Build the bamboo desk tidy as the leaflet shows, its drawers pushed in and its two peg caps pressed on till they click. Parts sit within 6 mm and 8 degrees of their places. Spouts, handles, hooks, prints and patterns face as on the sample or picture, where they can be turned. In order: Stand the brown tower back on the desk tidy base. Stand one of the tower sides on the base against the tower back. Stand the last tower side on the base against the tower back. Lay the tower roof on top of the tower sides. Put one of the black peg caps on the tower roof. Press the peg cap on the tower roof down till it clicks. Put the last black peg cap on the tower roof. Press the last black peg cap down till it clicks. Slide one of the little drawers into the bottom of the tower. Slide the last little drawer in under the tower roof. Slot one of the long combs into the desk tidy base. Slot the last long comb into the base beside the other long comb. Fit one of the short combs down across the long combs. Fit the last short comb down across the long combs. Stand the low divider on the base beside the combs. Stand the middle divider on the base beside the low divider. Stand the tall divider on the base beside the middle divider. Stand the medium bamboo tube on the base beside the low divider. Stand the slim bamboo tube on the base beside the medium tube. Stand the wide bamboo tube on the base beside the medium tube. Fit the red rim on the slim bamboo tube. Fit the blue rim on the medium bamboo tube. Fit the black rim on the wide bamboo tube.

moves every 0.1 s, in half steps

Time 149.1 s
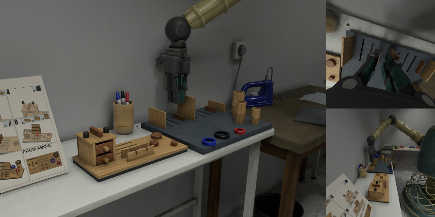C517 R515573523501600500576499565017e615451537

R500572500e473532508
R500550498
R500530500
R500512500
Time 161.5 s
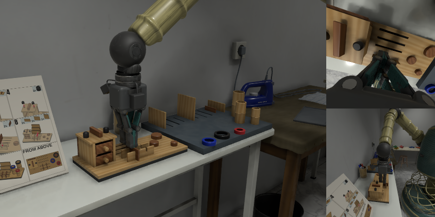C517 R479579444500600500577500563000e564450491

R500520500e492514503
R500524502
R500528502
R502530502
hold
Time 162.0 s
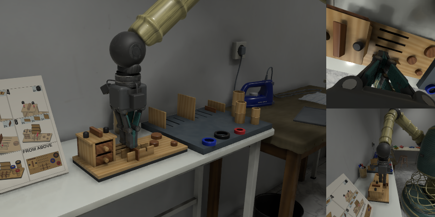C517 R479579444500600499577501563000e564451492

hold
R502522500
R502514500
R502504500
R502496502
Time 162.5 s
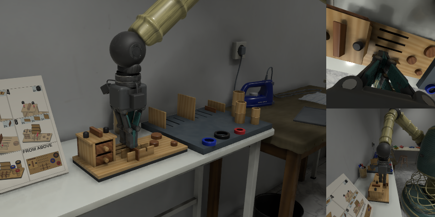C517 R479579444500600500577500563000e564450491

R500494500
hold
hold
hold
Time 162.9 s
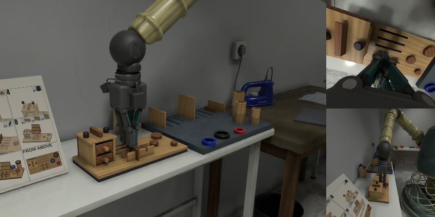C517 R479578444500600500577500563000e564449491

R502488502500500500517
R503476504e511490508
R513468520e523484521
R524468539e537478531
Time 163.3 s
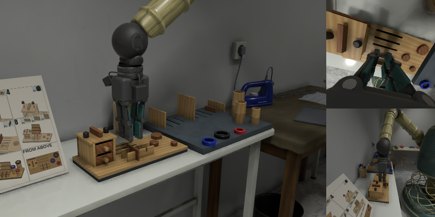C517 R481573447500600500577500563017e567447493

R538472563e549478545
R550480577e559480556
R553486585e564482559
R554488587e563484557
